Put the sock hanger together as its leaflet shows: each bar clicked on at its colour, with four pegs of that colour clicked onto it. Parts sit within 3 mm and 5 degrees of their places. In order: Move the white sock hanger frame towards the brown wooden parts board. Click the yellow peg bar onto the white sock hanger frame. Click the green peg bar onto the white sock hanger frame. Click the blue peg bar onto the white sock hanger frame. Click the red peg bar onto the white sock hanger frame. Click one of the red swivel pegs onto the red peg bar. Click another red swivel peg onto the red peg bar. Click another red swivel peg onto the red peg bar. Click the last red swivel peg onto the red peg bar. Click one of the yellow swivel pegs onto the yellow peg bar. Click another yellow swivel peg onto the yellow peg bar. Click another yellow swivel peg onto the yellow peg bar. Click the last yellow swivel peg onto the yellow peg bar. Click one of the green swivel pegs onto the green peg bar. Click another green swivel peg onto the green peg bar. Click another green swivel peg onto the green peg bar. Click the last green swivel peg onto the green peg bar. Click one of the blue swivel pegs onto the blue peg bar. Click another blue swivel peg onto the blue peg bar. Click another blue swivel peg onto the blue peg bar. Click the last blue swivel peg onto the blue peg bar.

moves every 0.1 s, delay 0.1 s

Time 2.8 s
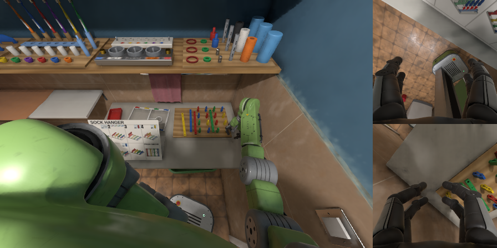C554 R575669353499600500424500565030t518477646i518523646m482523646r482477646e560610277 L397683293500600497587501548126t518574647i518426647m482426647r482574647e462622256 E521554

R506503505 L511519474501486498500
R505503504500502500500 L508515479501488500500
R505503504 L504510485500490501500
R505502504500502499500 L500506490500491503500
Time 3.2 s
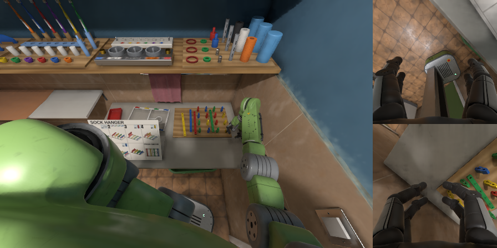C554 R577671355499600500426500568030t518477646i518523646m482523646r482477646e561609280 L402691283502600500576498564126t518574647i518426647m482426647r482574647e470623253 E521554

R503502502 L499503494
R501500500 L499501496500498501500
hold
hold
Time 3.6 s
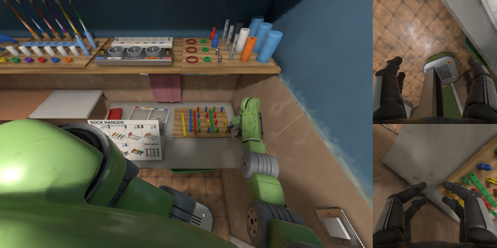C554 R578672356500600499427501569030t518477646i518523646m482523646r482477646e562608281 L401692281500600500572500569126t518574647i518426647m482426647r482574647e472623252 E521554

hold
hold
hold
L500499499
R500499498
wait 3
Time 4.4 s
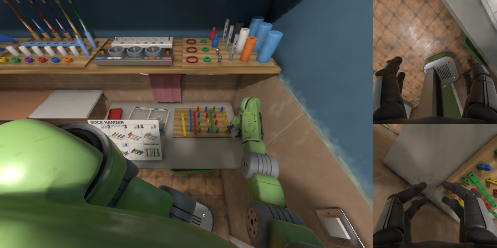C554 R578672356500600500427500569030t518477646i518523646m482523646r482477646e562608281 L401692281500600500572500569126t518574647i518426647m482426647r482574647e472623252 E521554

B501504504
B503513513
B505526525
R496499502500500500500 B506538537
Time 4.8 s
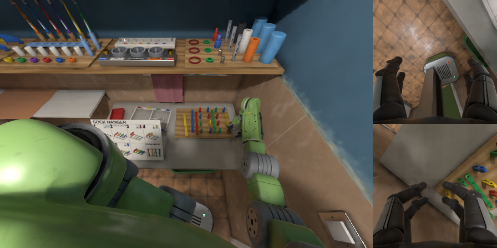C554 R578672357500600500427500569030t518477646i518523646m482523646r482477646e560608282 L400691282500600501572500569126t518574647i518426647m482426647r482574647e471623254 E521554

R493499503 B508548547
B509554553
B509556555
B509555554
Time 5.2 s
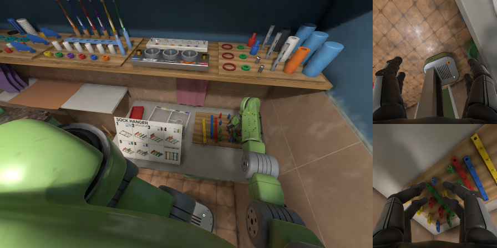C554 R578672356500600500427500568030t518477646i518523646m482523646r482477646e565608277 L401692281500600500572500569126t518574647i518426647m482426647r482574647e475623251 E521554

B508550550
B507542542
B505531531
B503518518
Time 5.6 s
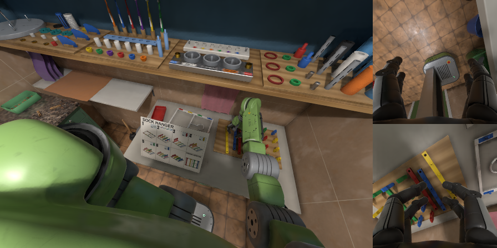C554 R579672356500600500427500569030t518477646i518523646m482523646r482477646e566608278 L402692280501600500572499569126t518574647i518426647m482426647r482574647e476623251 E521554

B502508509
B506510512
B513521524
B520534539
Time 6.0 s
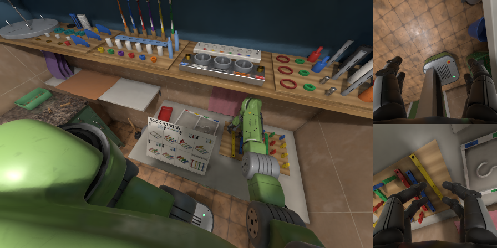C554 R578672357499600500427499569030t518477646i518523646m482523646r482477646e562608281 L401691282500600501572500569126t518574647i518426647m482426647r482574647e473623253 E521554

B525545550
B528552557
B529555560
B527552559
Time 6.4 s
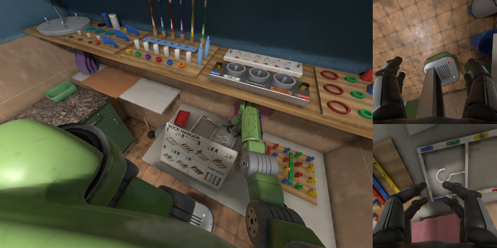C554 R577672357500600500427500568030t518477646i518523646m482523646r482477646e565608276 L400692281500600500572500569126t518574647i518426647m482426647r482574647e474624250 E521554

B524546552
B520537542
B514525529
B507512515
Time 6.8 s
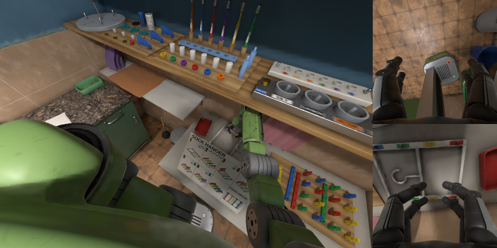C554 R579672355500600500427500569030t518477646i518523646m482523646r482477646e565608277 L402692280501600500572499569126t518574647i518426647m482426647r482574647e476623250 E521554

hold
hold
hold
hold
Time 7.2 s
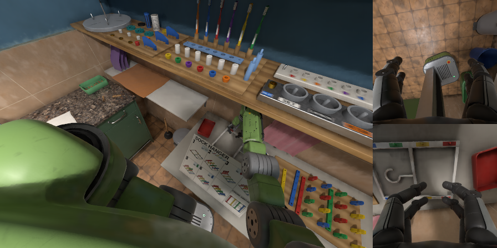C554 R579672356500600500427500569030t518477646i518523646m482523646r482477646e562608281 L401691281500600500572500569126t518574647i518426647m482426647r482574647e473623252 E521554

hold
hold
hold
hold
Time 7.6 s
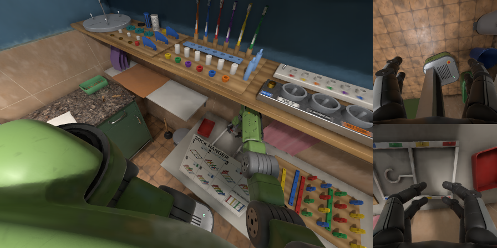C554 R579672356500600500427500569030t518477646i518523646m482523646r482477646e563608281 L401692281500600500572500569126t518574647i518426647m482426647r482574647e473623252 E521554

hold
E499500
E486500
E458500
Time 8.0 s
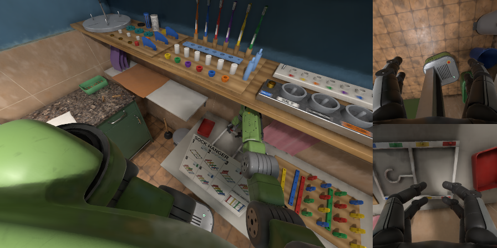C554 R578672357500600500427500568030t518477646i518523646m482523646r482477646e562608281 L401692281500600500572500570126t518574647i518426647m482426647r482574647e472623253 E521554

E425501
E400501
E393501
E408500
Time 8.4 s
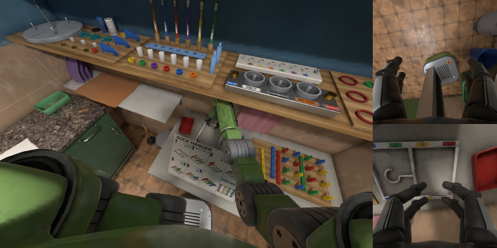C554 R537672374500600500410500543030t518477646i518523646m482523646r482477646e544608297 L390692249500600500548500588126t518574647i518426647m482426647r482574647e467623243 E504554

E440500
hold
hold
hold
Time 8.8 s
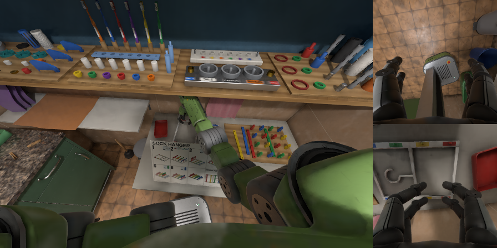C554 R498672379500600500402500519030t518477646i518523646m482523646r482477646e525608307 L389692220500600500524500597126t518574647i518426647m482426647r482574647e464623235 E489554

hold
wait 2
R506504500
R512509502
R518515504
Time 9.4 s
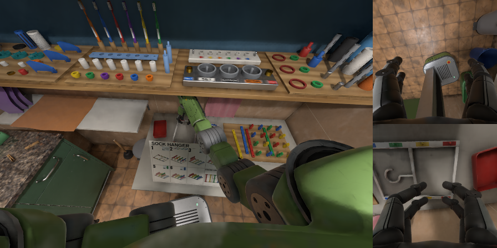C554 R498672379500600500402500518030t518477646i518523646m482523646r482477646e525608307 L389692220500600500523500597126t518574647i518426647m482426647r482574647e464623234 E488554

R524519505
R530525506
R532528507
R530526507
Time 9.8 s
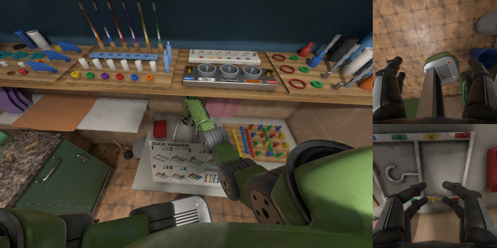C554 R507681382500600499402500518030t518477646i518523646m482523646r482477646e529611308 L389692220500600500523500597126t518574647i518426647m482426647r482574647e464623234 E488554

R527523505
R520516504501501500500
R514511502
R506504501
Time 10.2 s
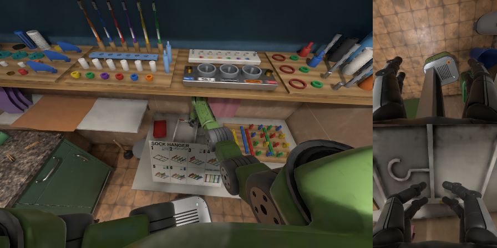C554 R518691384500600499402500519030t518477646i518523646m482523646r482477646e533613310 L389692220500600500523500597126t518574647i518426647m482426647r482574647e464623234 E488554

R502501499
hold
hold
R500505499
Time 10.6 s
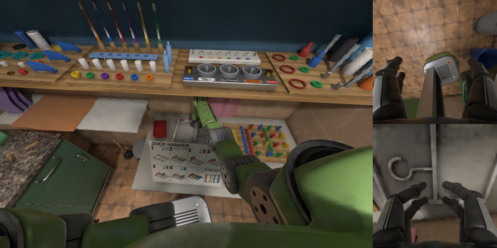C554 R519692385500600500402500519030t518477646i518523646m482523646r482477646e534613311 L389692220500600500523500597126t518574647i518426647m482426647r482574647e464623234 E488554

R501512499
R501518499
R500520499
R500520499
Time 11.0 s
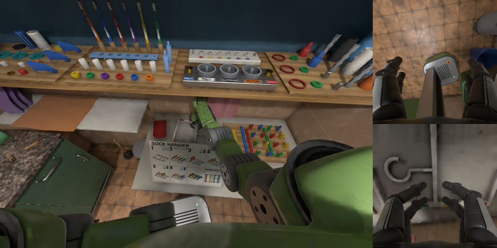C554 R519697385500600500402500519030t518477646i518523646m482523646r482477646e533613312 L389692220500600500523500597126t518574647i518426647m482426647r482574647e464623234 E488554

R500518499
R500513499
R500509499
hold
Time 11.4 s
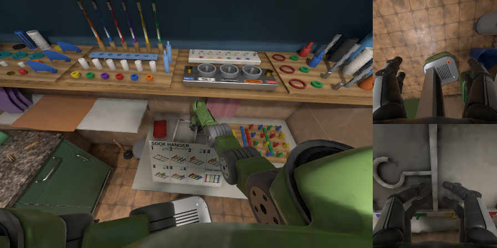C554 R519705385500600499402500519030t518477646i518523646m482523646r482477646e533612315 L389692220500600500523500597126t518574647i518426647m482426647r482574647e464623234 E488554

hold
R501500498
hold
Rt500502500i500498500m500498500r500502500
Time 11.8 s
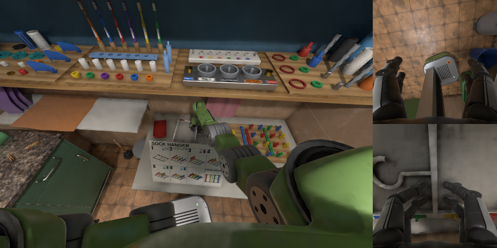C554 R519706385500600500402500519030t518477646i518523646m482523646r482477646e533612316 L389692220500600500523500597126t518574647i518426647m482426647r482574647e464623234 E488554

Rt500504500i500496500m500496500r500504500
Rt500504500i500496500m500496500
Rt500504500i500496500m500496500r500504500
Rt500504500i500496500m500496500r500504500
Rt500504500i500496500m500496500r500504500
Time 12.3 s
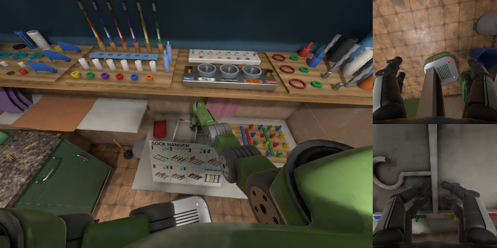C554 R519706385500600500402500519022t518481646i518519646m482519646r482481646e533612315 L389692220500600500523500597126t518574647i518426647m482426647r482574647e464623234 E488554

Rt500504500i500496500m500496500r500504500
Rt500504500i500496500m500496500r500504500
Rt500504500i500496500m500496500r500504500
Rt500504500i500496500m500496500r500504500
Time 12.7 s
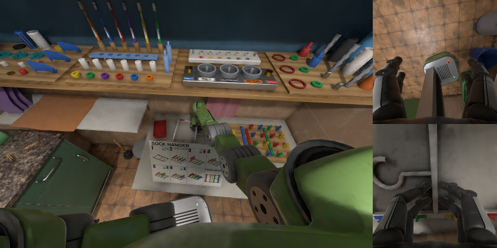C554 R519706385500600500402500519012t518487646i518515646m482514646r482485646e533612315 L389692220500600500523500597126t518574647i518426647m482426647r482574647e464623234 E488554

Rt500501500i500498500m500500501r500501500
Rt500510496i500486494m500486494r500513494
Rt500519490i500473485m500473485r500526485
Rt500523487i500468481m500467480r500532481
R500499499i500470482m500469482r500530483
